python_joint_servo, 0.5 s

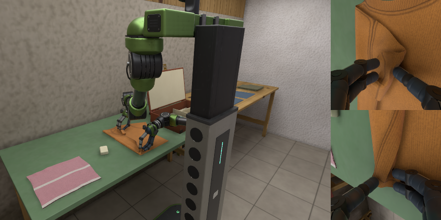R joints -24 -23 112 80 -67 92, 289 68 31, 0 65 -76, 1 -76 -65, 20, tips 0 -19 145, 12 18 147, -12 18 147. L joints -29 35 59 3 -91 120, 595 7 33, 0 59 -81, 1 -81 -59, 20, tips 0 19 146, 12 -18 147, -12 -18 147. Torso joints 620. Base. Camera -518 743 665, 64 -69 -35, -73 -68 2
right.servo_j([-0.415, -0.408, 1.954, 1.394, -1.162, 1.612])
right.gripper.move(0.020)
right.move_thumb(0.000, -0.019, 0.145)
right.move_index(0.012, 0.018, 0.147)
right.move_middle(-0.012, 0.018, 0.147)
left.servo_j([-0.510, 0.603, 1.024, 0.059, -1.587, 2.088])
left.gripper.move(0.020)
left.move_thumb(0.000, 0.019, 0.146)
left.move_index(0.012, -0.018, 0.147)
left.move_middle(-0.012, -0.018, 0.147)
torso.move(0.620)
base.move(0.000, 0.000, 0.000)

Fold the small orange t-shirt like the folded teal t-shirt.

right.servo_j([-0.410, -0.417, 2.056, 1.227, -1.207, 1.760])
right.gripper.move(0.027)
right.move_thumb(0.000, -0.022, 0.145)
right.move_index(0.012, 0.021, 0.147)
right.move_middle(-0.012, 0.021, 0.147)
left.servo_j([-0.510, 0.603, 1.075, 0.139, -1.598, 2.094])
left.gripper.move(0.033)
left.move_thumb(0.000, 0.026, 0.146)
left.move_index(0.012, -0.025, 0.147)
left.move_middle(-0.012, -0.025, 0.147)
